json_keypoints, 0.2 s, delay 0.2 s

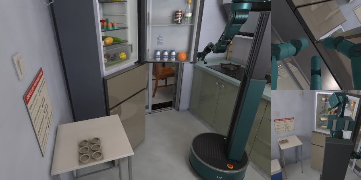R 363 -374 1026, 73 57 -38, 0 55 83, 30, tips 0 -24 153, 20 11 153, -20 12 153. Base. Camera 333 1501 1529, 31 -85 -42, -94 -33 -2
{"arm": {"points": [275.2, -442.8, 1071.2, 362.5, -388.1, 1004.7, 362.6, -360.5, 1046.5], "thumb": [0.0, -23.5, 152.6], "index": [19.9, 11.5, 152.9], "middle": [-20.4, 11.8, 152.7]}, "base": [0.0, 0.0, 0.000]}

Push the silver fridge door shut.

{"arm": {"points": [312.8, -453.8, 1128.2, 394.9, -381.2, 1073.3, 381.0, -353.2, 1112.4], "thumb": [0.0, -23.6, 152.6], "index": [20.1, 11.4, 152.8], "middle": [-20.5, 11.5, 153.2]}}
